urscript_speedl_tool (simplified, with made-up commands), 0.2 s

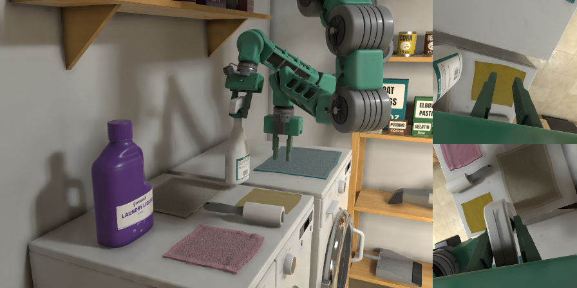R 65 236 1282, -20 93 -31, -85 0 52, 32. L 203 369 1257, 0 100 0, 90 0 -43, 30. Base. Camera 471, 0 24 97, 100 1 0

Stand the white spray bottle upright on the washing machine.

right: speedl(in_tool([0.121, -0.051, 0.098, 0.11, -0.01, -0.27]), a=5)
right: rq_move(255)
left: speedl(in_tool([0.000, 0.000, 0.000, 0.00, 0.00, 0.00]), a=5)
left: rq_move(182)
set_base([0.000, 0.000, 0.00])
